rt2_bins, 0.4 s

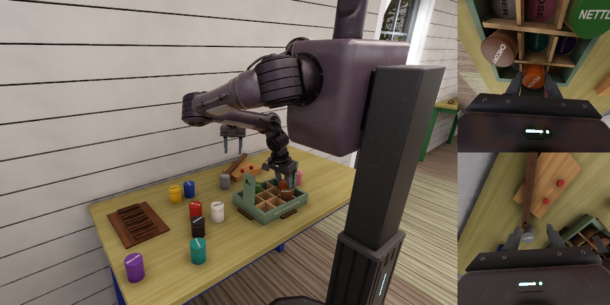R 523 4 153, 0 0 -100, -70 -71 0, 53. L 276 -77 67, 0 -30 -95, 100 1 0, 45. Base. Camera -340 669 575, 75 -55 -37, -60 -80 0

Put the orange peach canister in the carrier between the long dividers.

0 128 128 128 128 128 128 131 128 128 128 128 128 128 115 128 128 128
